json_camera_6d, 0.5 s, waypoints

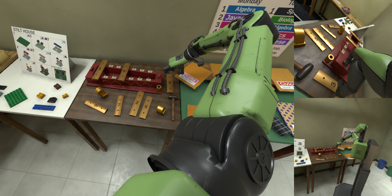R 156 -143 798, 1 50 87, -100 -6 4, 31, tips 16 15 108, 16 78 108, 6 44 74, -10 40 66. Base. Head -46 53. Camera 673, 0 -61 -80
{"arm": {"position": [0.156, -0.143, 0.798], "rotation": [-0.075, 0.863, -0.499, -0.997, -0.063, 0.042], "gripper": 0.031, "thumb": [0.016, 0.015, 0.108], "index": [0.016, 0.078, 0.108], "middle": [0.006, 0.044, 0.074], "ring": [-0.010, 0.040, 0.066]}, "base": [0.000, 0.000, 0.000], "head": [-0.801, 0.921]}

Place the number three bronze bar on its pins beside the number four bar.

{"arm": {"position": [0.157, -0.069, 0.895], "rotation": [-0.076, 0.863, -0.499, -0.997, -0.063, 0.043], "gripper": 0.030, "thumb": [0.016, 0.015, 0.107], "index": [0.017, 0.078, 0.108], "middle": [0.006, 0.044, 0.074], "ring": [-0.010, 0.040, 0.065]}, "base": [0.000, 0.000, 0.000], "head": [-0.801, 0.921]}
